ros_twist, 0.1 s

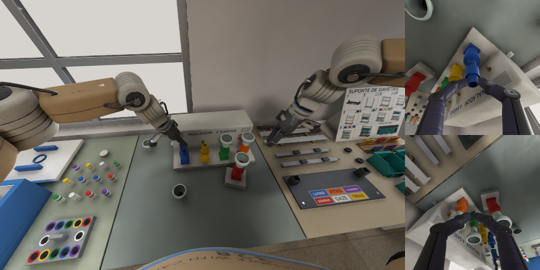R 411 -308 221, 13 18 -98, -81 59 0, 5, tips 0 -11 146, 0 10 147. L 496 33 163, 23 -29 -93, 78 63 0, 15, tips 0 17 145, 0 -15 145. Base. Head -7 45. Camera 99 -12 609, 69 -8 -72, -12 -99 0

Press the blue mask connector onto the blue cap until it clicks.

right_twist: {linear: {x: 0.000, y: 0.000, z: 0.000}, angular: {x: 0.00, y: 0.00, z: 0.00}}
right_gripper: {position: 0.004}
right_thumb: {thumb_x: 0.000, thumb_y: 0.000, thumb_z: 0.000}
right_index: {index_x: 0.000, index_y: 0.000, index_z: 0.000}
left_twist: {linear: {x: -0.007, y: -0.004, z: -0.032}, angular: {x: -0.01, y: -0.08, z: 0.00}}
left_gripper: {position: 0.001}
left_thumb: {thumb_x: 0.000, thumb_y: 0.000, thumb_z: 0.000}
left_index: {index_x: 0.000, index_y: 0.000, index_z: 0.000}
cmd_vel: {linear: {x: 0.000, y: 0.000}, angular: {z: 0.00}}
head: {pan: 0.00, tilt: 0.00}
